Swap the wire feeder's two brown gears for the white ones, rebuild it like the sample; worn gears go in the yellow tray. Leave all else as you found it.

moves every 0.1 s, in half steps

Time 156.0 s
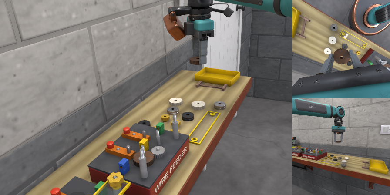C525 R537568464499600499516500401048

R585502634501532499500
R585506634501532499500
R585510634501532499500
R584516632501532499500
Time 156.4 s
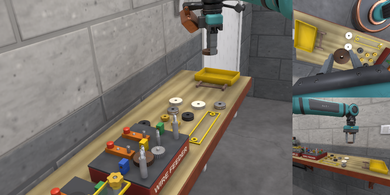C525 R551569487499600500497500400048

R584524632501530499500
R582532631501528499500
R581544627501526499500
R577556622501526499500
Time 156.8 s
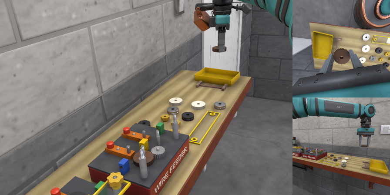C525 R565575510499600500480499402048

R572574613501522499500
R564592602501520499500
R552612580500516500500
R539620557500514500500
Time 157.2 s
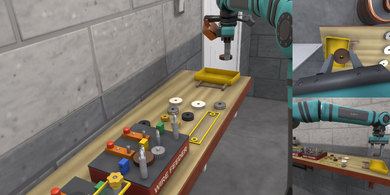C525 R575591527499600499469499405048

R524608532
R511582515501506499500
R503546503
R501520499
